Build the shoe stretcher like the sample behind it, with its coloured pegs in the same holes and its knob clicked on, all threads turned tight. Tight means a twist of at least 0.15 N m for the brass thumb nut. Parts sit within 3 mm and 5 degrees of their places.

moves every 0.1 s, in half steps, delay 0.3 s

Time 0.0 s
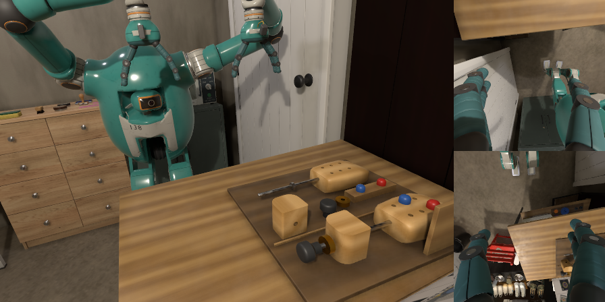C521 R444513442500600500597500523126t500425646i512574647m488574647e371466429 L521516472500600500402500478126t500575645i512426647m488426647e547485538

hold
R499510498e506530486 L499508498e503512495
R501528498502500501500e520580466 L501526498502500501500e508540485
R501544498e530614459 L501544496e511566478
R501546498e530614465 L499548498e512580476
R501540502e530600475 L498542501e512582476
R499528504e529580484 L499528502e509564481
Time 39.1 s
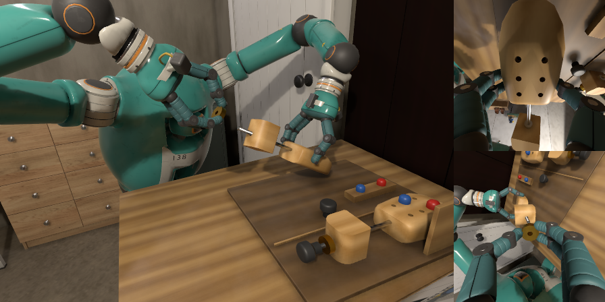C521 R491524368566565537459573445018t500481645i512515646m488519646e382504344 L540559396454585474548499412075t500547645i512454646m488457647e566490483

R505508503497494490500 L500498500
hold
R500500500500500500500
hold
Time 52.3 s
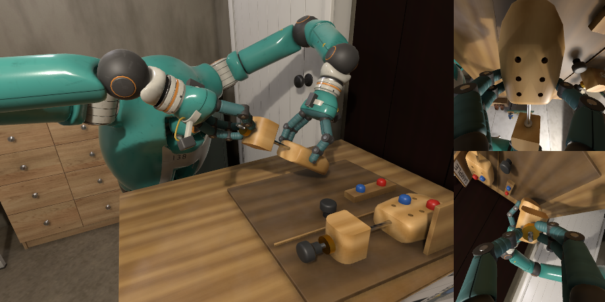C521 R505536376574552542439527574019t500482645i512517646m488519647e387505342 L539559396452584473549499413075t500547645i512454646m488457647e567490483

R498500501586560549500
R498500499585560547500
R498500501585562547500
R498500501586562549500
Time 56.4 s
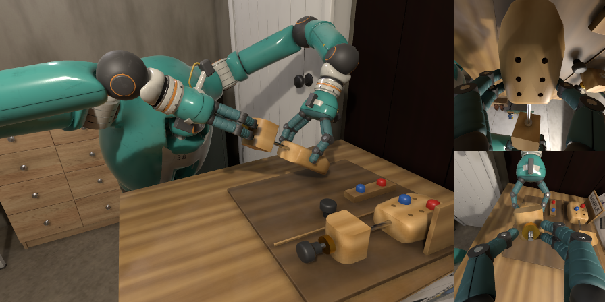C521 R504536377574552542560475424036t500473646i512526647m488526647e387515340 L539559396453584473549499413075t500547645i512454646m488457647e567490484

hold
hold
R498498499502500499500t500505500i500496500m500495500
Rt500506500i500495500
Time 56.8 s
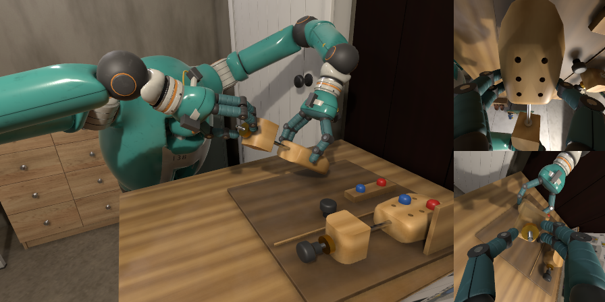C521 R504536377574553542567445451036t500473646i512526647m488526647e388517340 L539559396453584473549499413075t500547645i512454646m488457647e567490484

R500500500t500506500i500495500m500495500
R502502501t500506500i500495500m500495500
Rt500506500i500495500m500495500
Rt500501500i500495500m500499500
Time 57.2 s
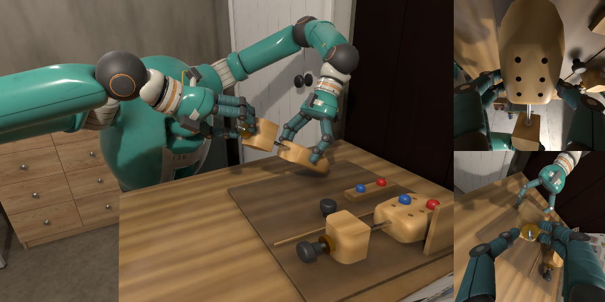C521 R504536377574552542567445450029t500477646i512523647m488523647e387517340 L539559396453584473549499413075t500547645i512454646m488457647e567490484

R501500502t500507497i500496498m500495498
R501500502505504503500t500513495i500492497m500491497
R501500502534526520500t500516493i500490496m500489496e497486503
R501500502568548537500t500514494
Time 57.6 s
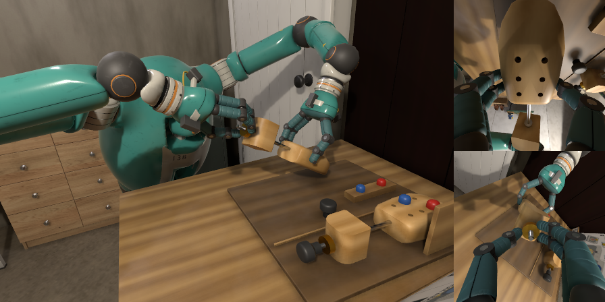C521 R504536377574552542567445450023t500480646i512519647m488520647e387517340 L539559396453584473549499413075t500547645i512454646m488457647e567491484

R501498502583560546500t500512496i500492498m500490497
R500500500586562549500
R500498500588562548500t500512496m500489497
R502498499587562547500t500514495i500490497m500488496e501482504
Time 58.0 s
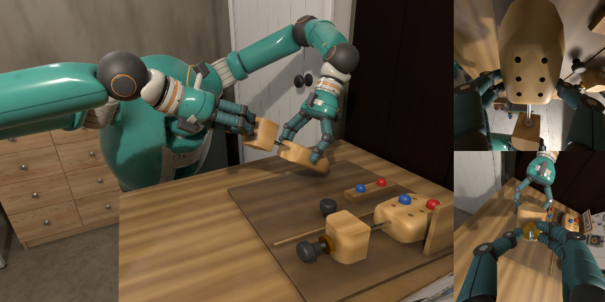C521 R504536377574552542559479422020t500482645i512519646m488520647e387514340 L539559396452584473549499413075t500547645i512454646m488457647e567490483

R502498499587560547500t500516493i500489496m500487495
R502498499588560548500m500486495
R501498498588562548500t500514495i500491497m500488496
R499500498586562549500t500515494i500490497m500487496
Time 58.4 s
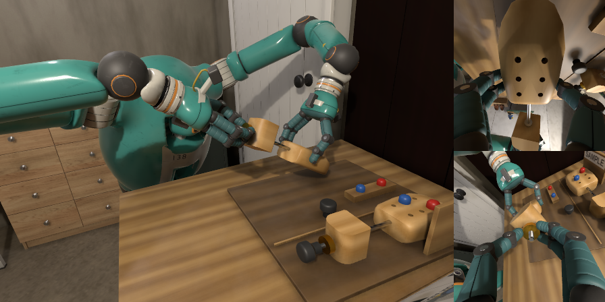C521 R504536377574552542507557418020t500482645i512518646m488520647e387510341 L539559396452584473549499413075t500547645i512454646m488457647e567490483

R500500500586560549500t500516493i500489496e501480504
R502500499588560548500
R501500498585562547500m500486495
R499500498585562547500
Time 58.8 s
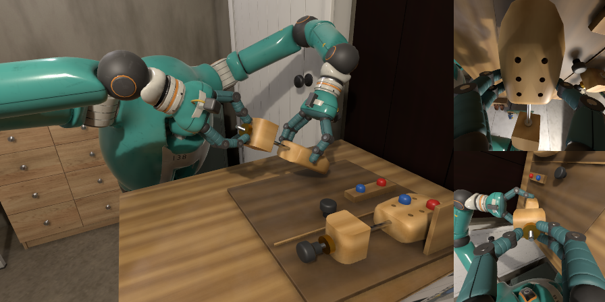C521 R505536377574552542459585468020t500482645i512518646m488520646e387509341 L539559396453584473549499413075t500547645i512454646m488457647e567490483

R500500500588562548500
R500502500588560548500t500513495i500491497m500488496
R499500498588560548500t500515494i500490497m500487496
R498500499586562549500t500516493i500489496m500486495
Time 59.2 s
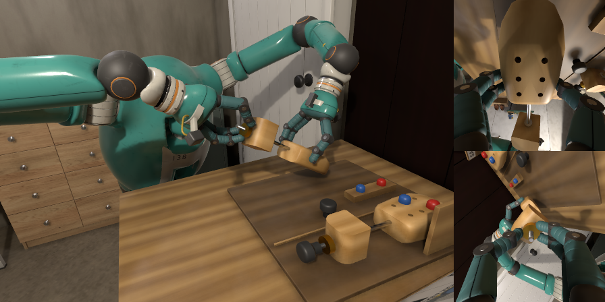C521 R505536376574552542433553552020t500482645i512518646m488520646e387505342 L539559396453584473548499413075t500547645i512454646m488457647e567490483

R498500501585562547500
R498502501587562547500
R498502501588560548500e499486504
R498500501588560548500t500514495i500490497m500487496
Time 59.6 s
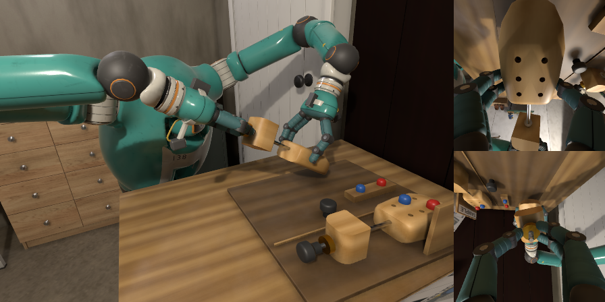C521 R505536376575552542461483591020t500482645i512518646m488520646e387504343 L539559396452584473549499413075t500547645i512454646m488457647e567490483

R500500500586562549500t500516493i500489496m500486495
R498500501586560549500
R499500502587560547500
R499500502581558544500t500514495i500490497m500487496
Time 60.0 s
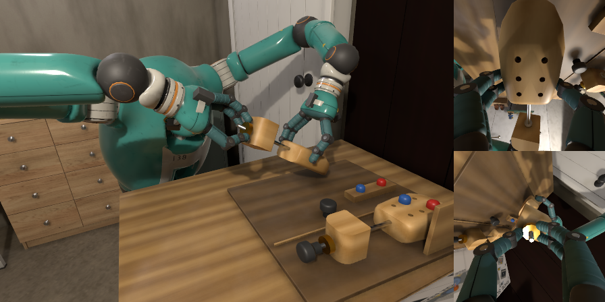C521 R504537376574552542509430571020t500482645i512518646m488520647e386502343 L539559396452584473549499413075t500547645i512454646m488457647e567491483

R498500501552536529500t500512495i500491497m500488496
Rt500511496i500493498m500490497
R500500500
R500500500500500500500
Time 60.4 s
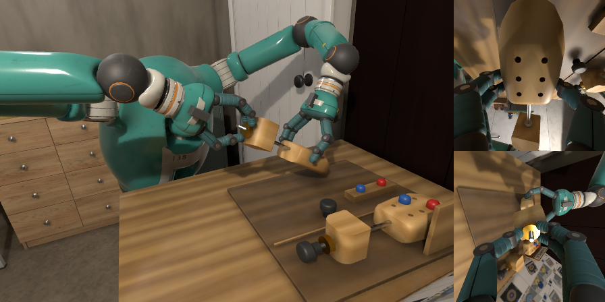C521 R504537377574552542555417506020t500482645i512518646m488520647e386500344 L539559396452584473549499413075t500547645i512454646m488457647e567491484

hold
Rt500509497i500494498m500492498
R498498501t500503499i500498499m500497499
R498498499493496496500t500499500i500501500m500501500
R498498499463476479500t500498500i500502500m500502500
R499500498432452463500t500497500i500503500m500503500
R499500498417440454500t500496500i500504500m500504500
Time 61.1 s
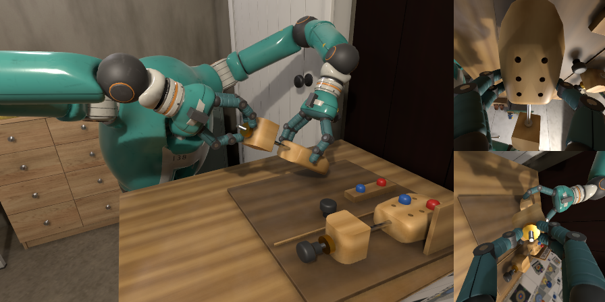C521 R504537377574552542555417505022t500481646i512519646m488520647e386500344 L539559396452584473549499413075t500547645i512454646m488457647e567491483

R502500499415440453500t500494500i500505500m500504500e501504498
R502498499412440452500
R502498499412438452500i500502500
R500500500414438451500
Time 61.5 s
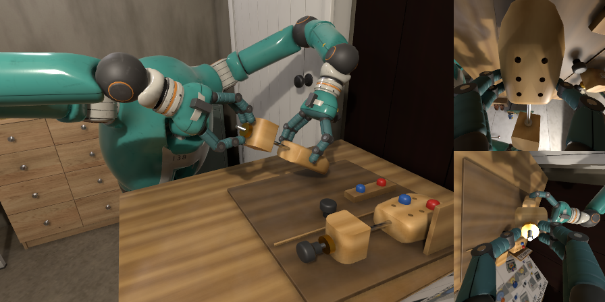C521 R504537376574552542520422560030t500477646i512523647m488524647e386502343 L539559396453584473549499413075t500547645i512454646m488457647e567490484

R500498500414440451500
R501498502412440452500
R501498502412440452500
R501498502412440452500e502502499
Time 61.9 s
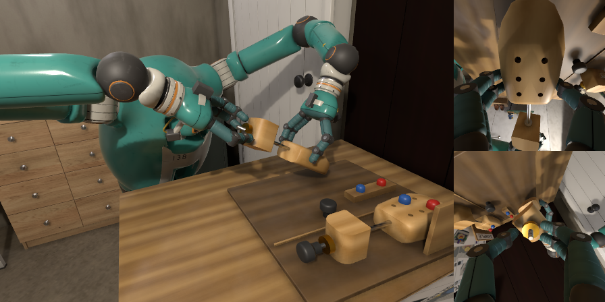C521 R504536376574552542471469590036t500473646i512526647m488526647e386503343 L539559396453584473549499413075t500547645i512454646m488457647e567490483

R500498500413440453500
R501498502413438453500
R501500502414438451500
R499500502414438451500
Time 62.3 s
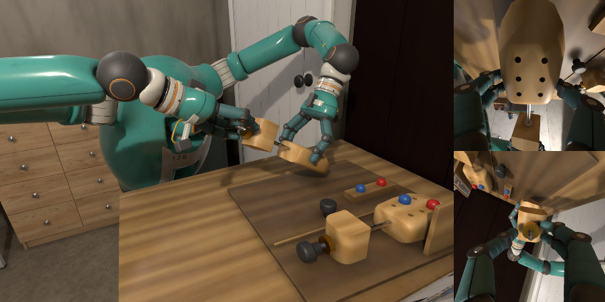C521 R505536376575552542434549557036t500473646i512526647m488526647e387505342 L539559396453584473549499413075t500547645i512454646m488457647e567490483

R499500502414440451500
R499500502412440452500
R499500502412438452500e498506499
R499500502413438453500
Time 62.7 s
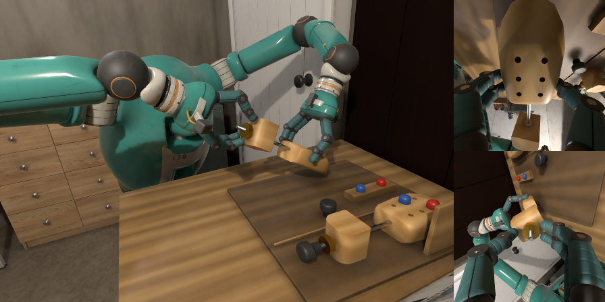C521 R505536377574552542450585483036t500473646i512526647m488526647e387508341 L539559396453584473549499413075t500547645i512454646m488457647e567490483

R498500501415440453500
R498502501414440451500
R498502501414438451500
R498502501412438452500
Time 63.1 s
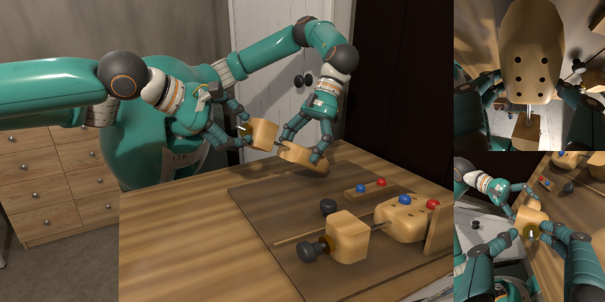C521 R504536377574552542502561421036t500473646i512526647m488526647e387510341 L539559396453584473549499413075t500547645i512454646m488457647e567490483

R500502500412438452500
R500502500415438453500e501512498
R499502498419444456500
R500500500448464471500
